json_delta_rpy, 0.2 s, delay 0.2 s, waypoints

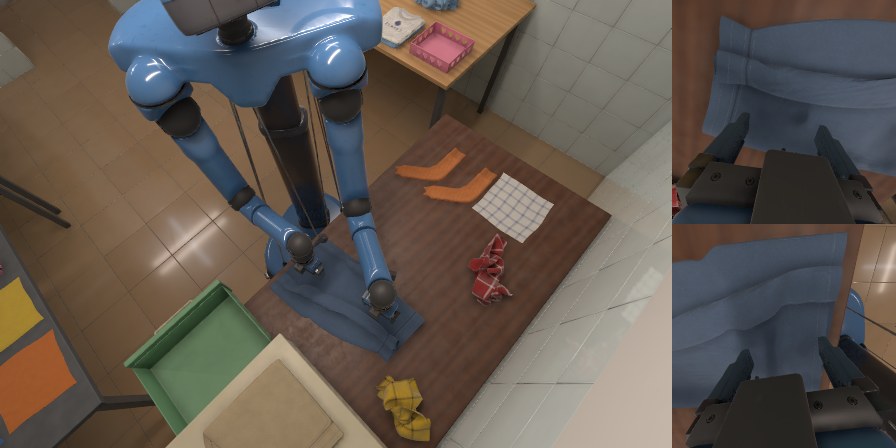R 365 55 58, 3 -2 -100, -59 -81 0, 93. L 523 291 67, 0 0 -100, -62 -79 0, 94. Base. Camera 745 233 1232, -43 -6 -90, 4 100 -8

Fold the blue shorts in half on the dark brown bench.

{"right": {"position": {"x": -1.3, "y": 1.6, "z": -8.3}, "rotation": {"roll": 0.1, "pitch": -0.4, "yaw": 0.2}}, "left": {"position": {"x": 0.8, "y": 4.5, "z": -10.2}, "rotation": {"roll": 0.1, "pitch": 0.0, "yaw": 0.2}}, "base": {"forward": -0.2, "left": 0.3, "turn_left": 0.0}}
